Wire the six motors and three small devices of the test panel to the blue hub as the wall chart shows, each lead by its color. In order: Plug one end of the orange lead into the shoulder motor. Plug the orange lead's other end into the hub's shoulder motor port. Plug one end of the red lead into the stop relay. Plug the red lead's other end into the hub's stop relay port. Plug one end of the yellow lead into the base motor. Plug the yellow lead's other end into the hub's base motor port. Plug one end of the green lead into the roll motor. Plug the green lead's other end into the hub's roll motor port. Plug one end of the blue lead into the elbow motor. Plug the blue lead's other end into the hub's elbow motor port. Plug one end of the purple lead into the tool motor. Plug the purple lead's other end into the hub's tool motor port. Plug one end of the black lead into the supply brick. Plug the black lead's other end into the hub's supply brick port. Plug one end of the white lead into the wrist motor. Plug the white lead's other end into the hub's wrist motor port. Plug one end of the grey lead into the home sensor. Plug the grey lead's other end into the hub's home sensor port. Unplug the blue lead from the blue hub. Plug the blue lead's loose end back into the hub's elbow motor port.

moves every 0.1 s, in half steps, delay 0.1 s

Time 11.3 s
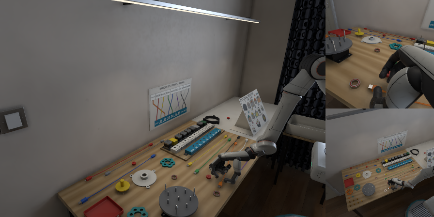C520 R572665455460583461416483551012t525543655i525591656m509562605r486557594l470555585e661524464

R501518501
hold
hold
hold
R503498500
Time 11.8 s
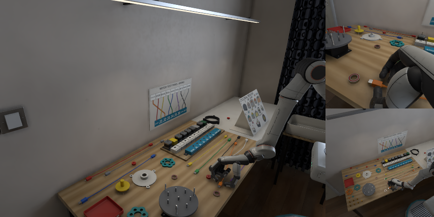C520 R572671455460583461416483551012t525543655i525591656m509562605r486557594l470555585e658528464

Rt499502499i500498500
Rt500505499i501495500
hold
Rt500503500i500495500
Rt500502500i500495500
Ri500495500
